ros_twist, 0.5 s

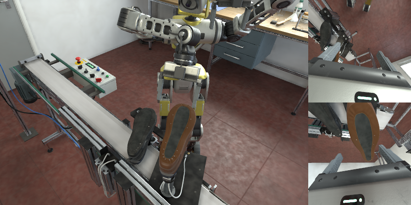R 594 -130 390, 42 -15 -90, 35 94 0, 110. L 343 77 549, 0 0 -100, 0 100 0, 110. Camera 1134 -218 842, -76 2 -65, 2 100 1

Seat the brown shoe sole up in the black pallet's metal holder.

right_twist: {linear: {x: 0.002, y: -0.001, z: -0.004}, angular: {x: 0.00, y: 0.00, z: 0.00}}
right_gripper: {position: 0.110}
left_twist: {linear: {x: 0.000, y: 0.000, z: 0.000}, angular: {x: 0.00, y: 0.00, z: 0.00}}
left_gripper: {position: 0.110}
